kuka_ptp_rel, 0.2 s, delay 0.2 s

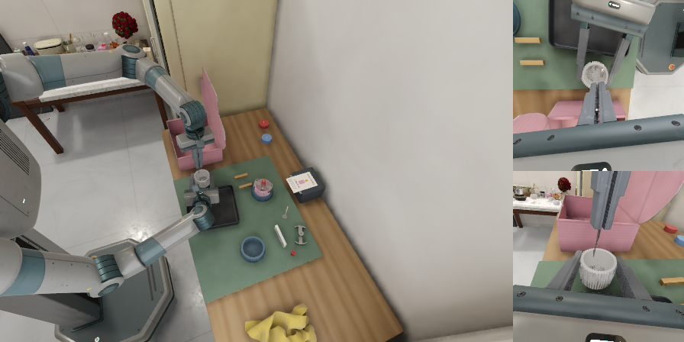R joints 12 -6 -13 84 -118 68 -73, 574 130 51, 21 92 -34, 97 -23 0, 65. L joints 72 33 -88 101 77 -85 -13, 568 135 130, -5 -2 -100, -99 -15 5, 3. Torso joints 824. Base. Camera 488 -554 989, 27 54 -80, 92 -38 6

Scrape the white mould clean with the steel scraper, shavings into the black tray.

R: GRIP(55.6)
L: PTP_REL {A1 -0.27, A2 0.41, A3 1.05, A4 1.36, A5 -1.01, A6 -0.48, A7 9.01}
L: GRIP(0.0)
